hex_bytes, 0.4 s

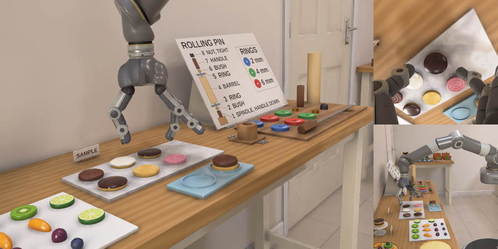R -104 230 862, 0 100 -1, 100 0 8, 79, tips 0 -53 176, 30 118 163, 0 50 178, -30 119 162. Camera 292, -1 24 97, 100 6 0

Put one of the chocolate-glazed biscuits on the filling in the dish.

7EE81390A80080080091E8008557C88008227E780078279B80080D7F1
